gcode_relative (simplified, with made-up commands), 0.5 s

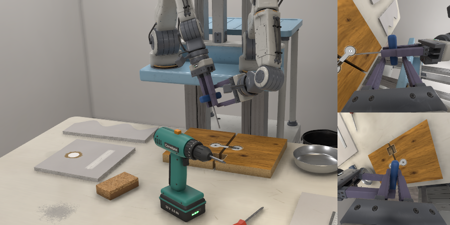R 605 122 172, 22 35 -91, -45 -79 -42, 17. L 580 134 190, -45 -78 -42, -21 -36 91, 49. Camera 1993 623 679, -85 -40 -34, -41 91 -5

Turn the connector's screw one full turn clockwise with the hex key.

T1 G91 G1 X0.0 Y0.0 Z0.0 A0.0 B0.0 C0.0 S0.0
T2 G91 G1 X10.4 Y17.4 Z9.4 A0.2 B-0.4 C0.0 S50.0
